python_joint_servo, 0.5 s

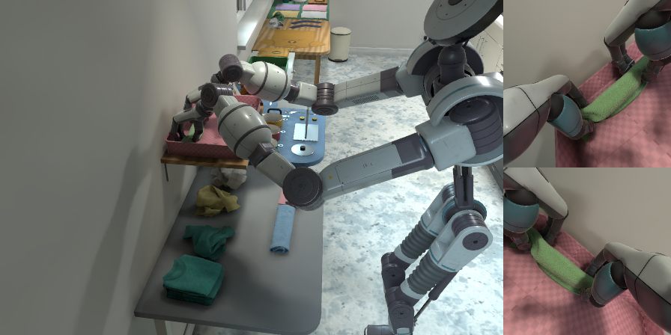R joints 70 26 -33 81 35 -77 16, 907 -196 1096, 10 0 -100, 98 18 9, 14, tips 22 41 152, 30 74 154, 6 75 154. L joints 76 11 -46 75 26 -79 32, 906 -34 1091, 9 1 -100, -98 16 -9, 11, tips 22 -42 152, 29 -74 154, 6 -74 153. Torso joints 535. Base. Camera 456 1285 1892, 13 -82 -56, -99 -15 -1
right.servo_j([1.216, 0.455, -0.584, 1.413, 0.613, -1.347, 0.276])
right.gripper.move(0.014)
right.move_thumb(0.022, 0.041, 0.152)
right.move_index(0.030, 0.074, 0.154)
right.move_middle(0.006, 0.075, 0.154)
left.servo_j([1.327, 0.184, -0.810, 1.307, 0.452, -1.376, 0.554])
left.gripper.move(0.011)
left.move_thumb(0.022, -0.042, 0.152)
left.move_index(0.029, -0.074, 0.154)
left.move_middle(0.006, -0.074, 0.153)
torso.move(0.535)
base.move(0.000, 0.000, 0.000)

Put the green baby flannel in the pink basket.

right.servo_j([1.214, 0.457, -0.583, 1.421, 0.613, -1.351, 0.279])
right.gripper.move(0.052)
right.move_thumb(0.022, 0.021, 0.153)
right.move_index(0.030, 0.095, 0.154)
right.move_middle(0.006, 0.095, 0.154)
left.servo_j([1.323, 0.187, -0.810, 1.318, 0.451, -1.382, 0.557])
left.gripper.move(0.053)
left.move_thumb(0.022, -0.020, 0.154)
left.move_index(0.029, -0.096, 0.155)
left.move_middle(0.006, -0.094, 0.154)
